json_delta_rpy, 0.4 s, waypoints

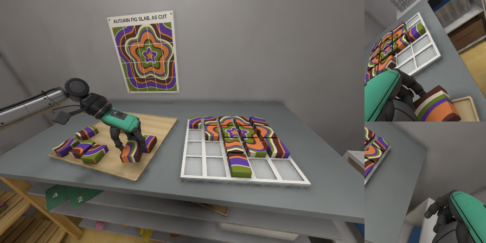R 450 -379 226, 0 1 -100, 100 0 0, 40, tips 15 9 124, 15 84 125, 6 44 74, -9 40 66, -21 39 60. L 441 305 91, -1 1 -100, -30 95 1, 33, tips 15 -14 124, 15 -79 125, 7 -44 66, -9 -40 58, -21 -39 53. Base. Head 18 21. Camera 179 29 391, 80 29 -53, 30 -95 -6

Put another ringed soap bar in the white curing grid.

{"right": {"position": {"x": -0.2, "y": -0.2, "z": -0.4}, "rotation": {"roll": -0.2, "pitch": 0.1, "yaw": -0.8}, "grip": 0.41, "thumb": {"thumb_x": 0.0, "thumb_y": 0.2, "thumb_z": 0.0}, "index": {"index_x": 0.0, "index_y": -0.1, "index_z": 0.0}, "middle": {"middle_x": 0.0, "middle_y": 0.2, "middle_z": -0.7}, "ring": {"ring_x": 0.0, "ring_y": 0.0, "ring_z": -0.5}, "little": {"little_x": 0.5, "little_y": -0.1, "little_z": -0.9}}, "left": {"position": {"x": 27.8, "y": -51.3, "z": 11.8}, "rotation": {"roll": 0.2, "pitch": -0.3, "yaw": 35.0}, "grip": 0.20, "thumb": {"thumb_x": 1.0, "thumb_y": -15.7, "thumb_z": -2.0}, "index": {"index_x": 1.2, "index_y": 14.8, "index_z": -1.9}, "middle": {"middle_x": 0.0, "middle_y": -1.0, "middle_z": -3.0}, "ring": {"ring_x": -0.1, "ring_y": -0.9, "ring_z": -0.8}, "little": {"little_x": 0.1, "little_y": -0.9, "little_z": -0.9}}, "base": {"forward": 0.5, "left": 0.3, "turn_left": 0.0}}
